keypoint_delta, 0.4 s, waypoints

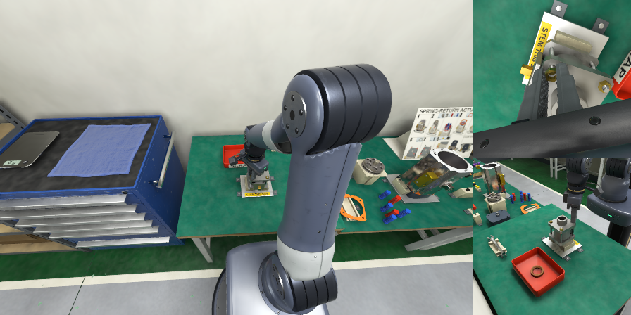R 64 601 410, 0 100 1, -64 -1 77, 13. Base. Head -3 50. Camera 753, 0 77 64, 100 0 0

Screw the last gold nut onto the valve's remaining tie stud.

R501509500496500503502500496 B500500500 E500500
